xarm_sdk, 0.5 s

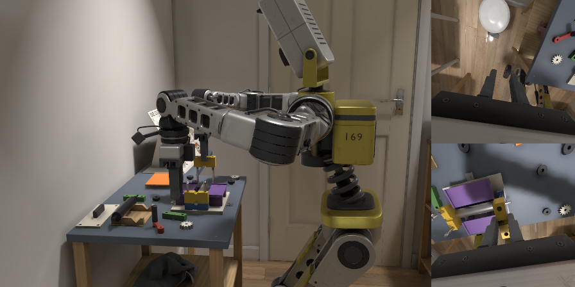R 421 -112 145, -1 0 -100, 11 -99 0, 20. L 340 380 187, 0 0 -100, 12 -99 0, 28. Base. Camera -12 1292 511, 26 -94 -21, -96 -26 -2
right.set_servo_cartesian([420.8, -112.0, 145.4, 180.0, 0.6, 6.6])
right.set_gripper_position(152)
left.set_servo_cartesian([340.2, 380.0, 186.8, 179.9, 0.0, 6.7])
left.set_gripper_position(214)
base.move(0.0, 0.0, 0.0)

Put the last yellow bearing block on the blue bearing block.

right.set_servo_cartesian([420.9, -112.3, 139.1, 180.0, 0.7, 7.1])
right.set_gripper_position(0)
left.set_servo_cartesian([340.1, 380.0, 186.8, 180.0, 0.0, 6.7])
